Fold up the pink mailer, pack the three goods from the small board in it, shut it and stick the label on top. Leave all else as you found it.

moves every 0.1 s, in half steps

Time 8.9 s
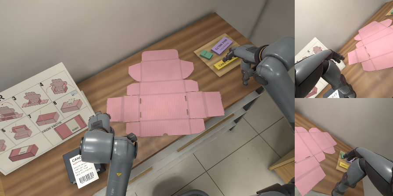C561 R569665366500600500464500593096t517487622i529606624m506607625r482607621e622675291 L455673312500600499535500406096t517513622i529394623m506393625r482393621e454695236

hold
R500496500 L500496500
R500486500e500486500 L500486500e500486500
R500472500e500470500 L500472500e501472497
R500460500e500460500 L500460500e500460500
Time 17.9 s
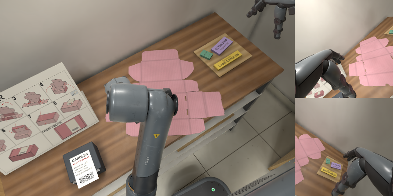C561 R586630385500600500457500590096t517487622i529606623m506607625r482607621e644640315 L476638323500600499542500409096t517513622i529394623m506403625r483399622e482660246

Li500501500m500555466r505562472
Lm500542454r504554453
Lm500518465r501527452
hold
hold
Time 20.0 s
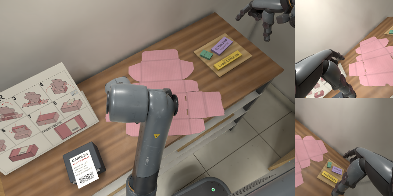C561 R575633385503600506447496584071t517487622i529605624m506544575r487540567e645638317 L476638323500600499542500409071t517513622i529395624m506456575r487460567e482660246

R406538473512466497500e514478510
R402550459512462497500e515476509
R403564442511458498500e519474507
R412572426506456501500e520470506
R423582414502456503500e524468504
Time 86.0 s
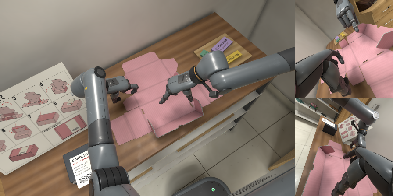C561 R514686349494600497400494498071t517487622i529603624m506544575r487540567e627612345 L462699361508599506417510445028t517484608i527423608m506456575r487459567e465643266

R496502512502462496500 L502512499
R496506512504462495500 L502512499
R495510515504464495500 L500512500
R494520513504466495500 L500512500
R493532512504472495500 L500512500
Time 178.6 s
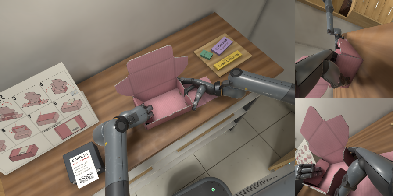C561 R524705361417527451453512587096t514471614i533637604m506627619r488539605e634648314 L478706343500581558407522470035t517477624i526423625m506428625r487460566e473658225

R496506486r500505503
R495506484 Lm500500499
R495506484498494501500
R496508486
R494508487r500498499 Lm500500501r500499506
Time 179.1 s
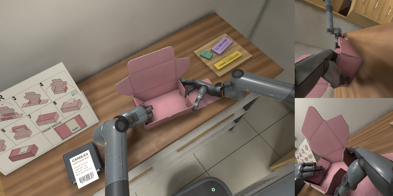C561 R525705360417526451452512587096t514474616i533637604m506627619r488541607e635647313 L478706343500581559407522470035t517477624i526423625m506427624r487460565e472658225

Rt500501501r500496498
R491508494t500502501r500494498
R491508497500496500500t500503502 Lr500500507
R488508500499498498500 Lm500501500
R488510500t501505503r500500499
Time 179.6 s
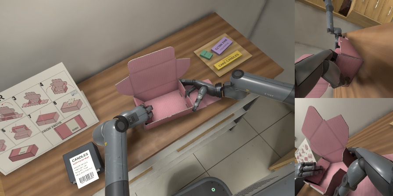C561 R525705360417527451452512587096t514475616i532635605m506625620r488536605e635648313 L478706343500581559407522470036t517477624i526423625m506427625r487460566e472658225

R488510500
R488508500498498501500 Lr500499506
Rt501508504r500506503
Ri500496504r499507504
Rr499507504 Lt501492500i500499500m500499500
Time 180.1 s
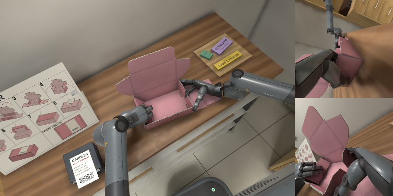C561 R525705360417527451452512587096t514475616i532635605m506625620r488537604e635648313 L478706343500581559407522470036t517477624i526423625m506427625r487461566e472658225

Rr499508505 Lt503482499i500501500m500501500
Rr499508505 Lt503482498i499506501m500506501
R490510499r499508505 Lt504480496m500512496
Lt505476493m500512496
Lt505476493
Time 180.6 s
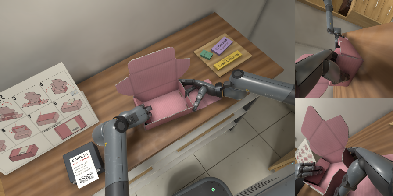C561 R525705360417527451453512587096t514474616i532635606m506624621r488540606e635648314 L478706342499581558407521470023t518468625i526426626m506431625r487460567e472658225

L503526505494502499500t504476493r500499505
hold
Lt505476493
hold
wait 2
R495510489498504501500 L505526508494508499500
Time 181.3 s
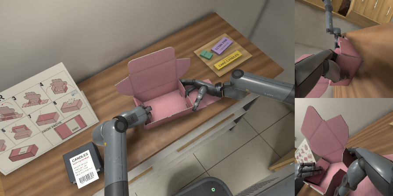C561 R525705360417527451453512587096t514474616i532635606m506624621r488540606e635648314 L477706342499581558407520470022t518466625i526426626m506430625r487459568e472658225

R500510478497508499500 L507526510494514499500
R498510478498506501500 L508528509495512496500
R493510485498504501500 L510530508
R486510490 L512532507
R484510494 L513532508
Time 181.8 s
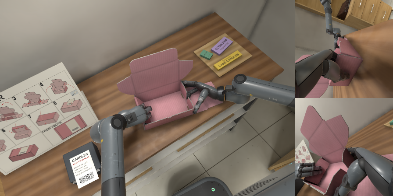C561 R526705358414528456458512590096t513475616i532635605m506625620r488542607e639647311 L478706343503581559405520477021t519466625i526426626m506430625r487459568e470657228

hold
hold
hold
R489510486499506503500 L510522508493508497500t502488497i500502500m500505499r500500502
R492510481499510503500 L508512509494512499500t500499500i500499500m500501500r500500501
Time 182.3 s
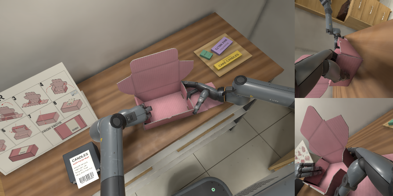C561 R526705357413527459461512591096t513474616i532635606m506624620r488542607e639647310 L478705343505582557404520480023t519467626i526426626m506430625r487459568e470657228

R492510484498508501500 L510502508496508498500t500501500m500499500
L509496506t500500499i500498500m500498500
R490510492r500496498 L509494506t501499499i500497500m500497500
R490510492i500497503r501493496 L506494506t501497499i500497500m500497500
R490510492498500501500i500496503 Lt500503498i501494499m500492500r500500499
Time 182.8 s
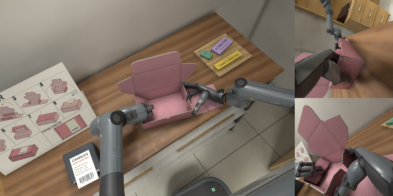C561 R525705356412528461463512592096t514474616i532632608m506623621r488538605e641647309 L479704344507582556404520481037t518478626i526422626m506427625r487459569e469657230

Ri500496503m500494502r501494496 Lt499505496i501495498
Rt500508504m500492503r500497498 L503498501m500496500
Rt499506503i500498502m500491503r500501501 L503498501t499500497i500500499m500501500r500500499
Ri500497502m500497501r500506503 Lt499500499i500505500m500506499
R498508497t500516506i499494504m500487504r499507504 L501502502t499500501
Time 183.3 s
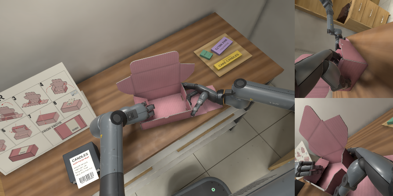C561 R525705356412527461463512592096t514476617i532630610m506621622r488536604e640648309 L480704344507582556404521481045t517484622i527420624m506425625r487459567e469657230

Rt501517506r499507504 Lt500496501i500502500m500502499
R499508498i499497502r499508505 Lt501482498i500504500m500505499r500500497
Rt501514506i500499501m500486504r499508506 Lt502472494i499511499m500510497
Ri500499501r499509506 Lt503469492i499514498m500512496r500500497
Rt502512506i500498502 Lt503471492i499514497m500510497r500500497
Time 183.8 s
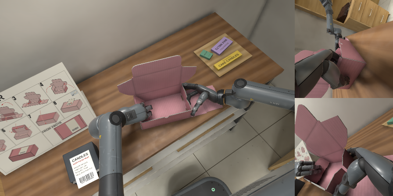C561 R525705356412528461462512592096t514478618i531627612m506621622r488540607e641647309 L478704344506582556404520481024t516474622i525432623m506436621r487459564e469656230

Ri500497502r499507504 L509500503t503478495i500507499m500506500r500500497
Lt503487498i500498501m500500502r500500497
Rr500498498 L515500505t503492499i501493502m500496502r500500497
Ri500498501r500497497 Lt502495499m500495501
Rr500496497 Lt502496499i500495500m500495501r500499497
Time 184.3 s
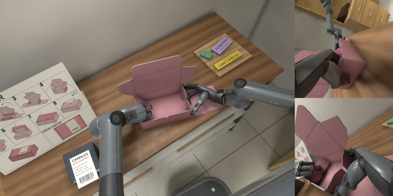C561 R525705356412528461462511592096t514477618i531625613m506620622r488538605e641647309 L479704344506582556404520481030t517478624i526429624m506434623r487459559e469657230

Ri500499501 Lt501496499i500497500
Ri500499501m500488503r500499500 L507500503t500496499m500497501r500499500
Rt501515506i500498502r500501502 Lt500496500i500498501r500500502
Lr500501504
Lt500496499i500499500r500501504
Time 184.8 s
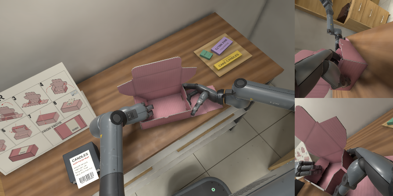C561 R525705356412527461462511592096t514478618i531626613m506619622r488537605e640648308 L479704344506582556404520481037t516481624i526425625m506431624r487459561e469657230

Lt500495499m500499500
Rr500503501 Lr500500502
Rr500505501 L501502502500502500500r500500502
Rr499506501 L498504504501508497500t501486498i500504500m500504499r500500501
Rr499507503 L492506505501518494500t502475494i499510498m500509497r500500499
L493506507501516494500t504466490i499515497m500513495r500500497
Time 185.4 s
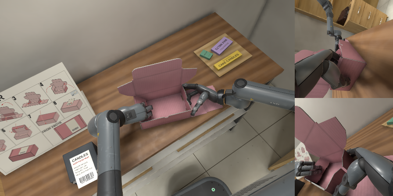C561 R525705356412527461463512592096t514479618i531626613m506620622r488539604e640648308 L478704344511582556403522487029t516477623i526428624m506434623r487459563e467656233

Rt502513505r500506506 L499506506499506498500
L506504506498500501500t503473491i499509498m500509498r500500497
L512502504499500503500t503476491i500505499m500508498r500500497
L512502504501500502500t503476491i500504499m500508498
Lr500499498
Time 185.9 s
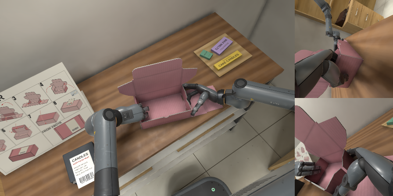C561 R525705356412528461463512592096t514478618i531626613m506620622r488540607e641647309 L476705344510582556403520488009t516467622i525441622m506443621r487459559e466655233

Lt504476491
Lr500499499
Lr500499499
hold
Lt502487496i499506500m500507500r500499499
Lt502487499i499512495m500511494
Li499511495
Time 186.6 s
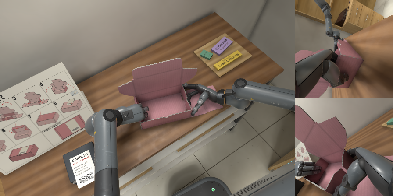C561 R525705356412528461463512592096t514479618i531626613m506620622r488540607e641647309 L476705344510582556403520489009t515469623i524444622m506445622r486457556e467655233

L509504506i499507496m500508494
Lt503482496i500504497
Lt503481495m500506496
hold
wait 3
L506514506
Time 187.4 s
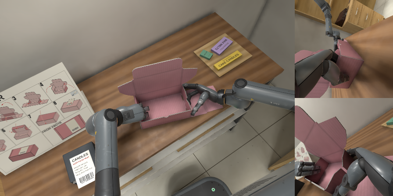C561 R525705356412528461463512592096t514479618i531626613m506620622r488540607e641647309 L477705344510582556403520488008t515470624i524445620m506446620r486457556e467655233

L505522504
L505528504
L505534504
L505530504
hold
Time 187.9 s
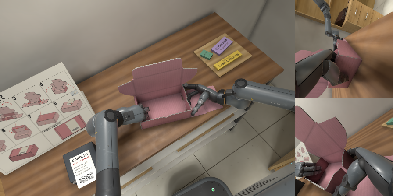C561 R525705356412528461463511592096t514479619i531626613m506620622r488541607e640647309 L477706344510582557403519489007t514470624i524446619m506447619r486456556e467655234

hold
hold
Ri501506495m500509497r500497498
Rm500511495r500496497
Rm500513494r500495496
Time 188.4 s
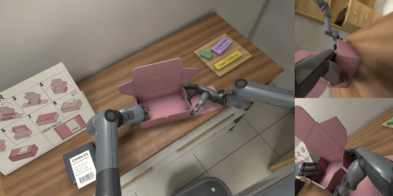C561 R525705355412528461462511592096t514480619i532630609m506629618r488539606e640647309 L477706344509582557403519489007t514470624i524447619m506447619r486456556e467655234

Ri501505496m500505497r500495496
Rm500498501r500497497
Ri501504496m500495503r500500499
hold
hold
hold
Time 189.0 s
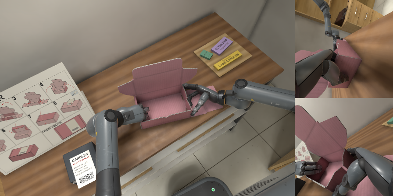C561 R525705355413527460462511592096t515481620i532633607m506628619r488536603e640648308 L477706344509582557402519489006t514470624i524447619m506447619r486456556e467655234

L505530504t502491498i500501499m500503498
L505532504t500499500i500500501m500501500
Lt500499500i500499500m500499500
Ri500497502m500499500r500503504 Lt500498500m500499500r500500501
Ri500496503r500506506 Li500501499
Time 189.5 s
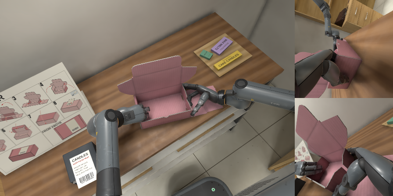C561 R526705355412527460462512592096t515481620i532633607m506627619r488537603e640648309 L477707344510581557403520489011t513474625i524446619m506447619r486457555e467656234

Rr499508507 L501530502i500502500m500501500
Ri500500501r499509507 Lt501495499
Ri500503498r499509505 Lt501494499
Lt501493499r500499502
Lt501492499
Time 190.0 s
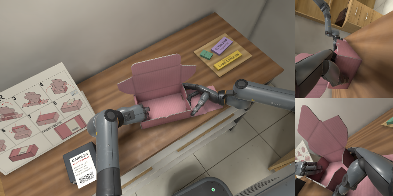C561 R526705355412527460462512592096t514482620i532634606m506627619r488541608e641647309 L477707344510581557403520489011t513474625i524447619m506447619r486457555e467656234

Li500502499
Lt502491498r500499503
L499526503t502490498
L498520504494504499500t502490498
L497514507t502490498i500502499
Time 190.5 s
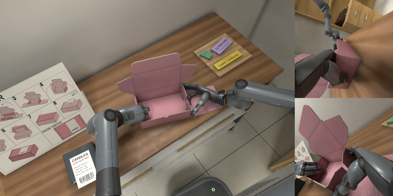C561 R526705355412527460462512592096t514482620i532634606m506628619r488541608e641647309 L477707344511582557403520490009t513473625i524447619m506447619r486456556e467655235

L497512507496502498500t502490498
L499510506t502489498
L499510503i500502499
hold
Lt502489497m500501499
hold
Lt504479496i499511494m500510493
hold
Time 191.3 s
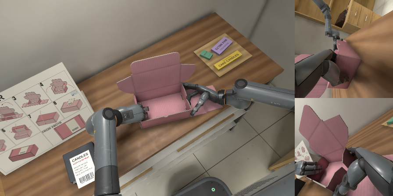C561 R525705355412527460462512592096t514482620i532635606m506628619r488542608e641647309 L476707345512582556403520490007t514471624i524448619m506448618r486456557e466655235

Lt504478495
Lt505472491
Lt506469489
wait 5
L499514503
L497518502
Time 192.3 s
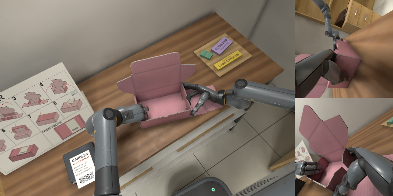C561 R525705355412527460462512592096t514483620i532635606m506628619r488542608e641647309 L476707345511582556402520490006t514470625i524448619m506448618r486456557e467655235

L497524502
L497530502t504477493
Lt506471490
L497530502t506470488
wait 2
Lt500503498i500501500m500501500
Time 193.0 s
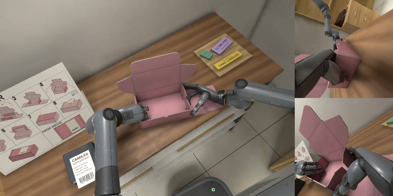C561 R526705355412527460462512592096t514483620i532635605m506628619r488542608e641647309 L476707345511581557402520490006t514470624i524448619m506448618r486456557e467655235

Lt499509498i500501500
Lt498511498i500501500
Lt497516499i500500499
Lt498509500m500500499
Lt499502501
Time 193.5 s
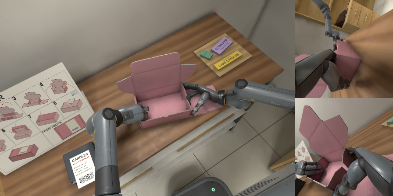C561 R526705355412527460462512592096t514483620i532635605m506628619r488542608e641647309 L477707345512581557403520491022t512486623i524447618m506448619r486456557e467655236

Lt500497501i500501500
Lm500501500
Li500501500
hold
Lt500499500
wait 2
L494534502
L494536502
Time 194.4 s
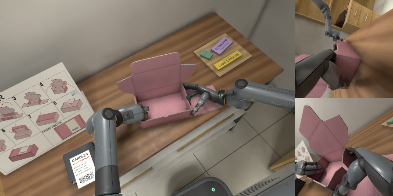C561 R526705355412527460462512592096t514483620i532635605m506628618r488542608e641647309 L477707345512581557403521491019t512482624i524447619m506447619r486456556e467655236

hold
Ri499494505m500497502r500495496
Ri499495504m500495503r501492494
Rm500494503r501492494
R492510503i500495504m500494503r500493495
Rr500498498
